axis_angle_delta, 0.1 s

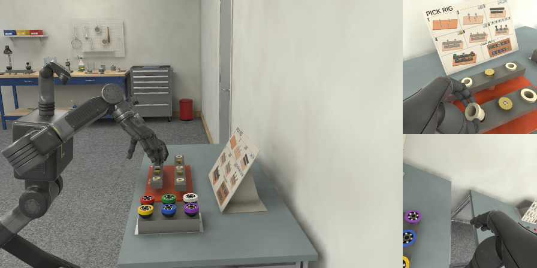R 474 -431 321, 0 0 -100, 88 -47 0, 96, tips 15 -12 123, 21 106 124, 4 106 125, -13 107 122, -28 104 102. L 482 135 116, 0 -44 -90, -100 0 0, 27, tips 15 -26 124, 24 -68 125, 7 -68 125, -10 -42 56, -22 -41 51. Base. Camera 579 -1568 706, 7 96 -26, 100 -7 -1

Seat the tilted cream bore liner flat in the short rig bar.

right position: 0.0 0.0 0.0
left position: 0.0 -0.3 0.1; rotation: 1.00 0.01 0.00 5.7; gripper: 1.2; thumb: 0.1 -1.5 -0.4; index: -0.1 0.8 -0.2; middle: 0.0 0.8 -0.2; ring: 0.0 0.0 0.1; little: 0.0 0.0 0.0
base: 0.0 0.0 0.0
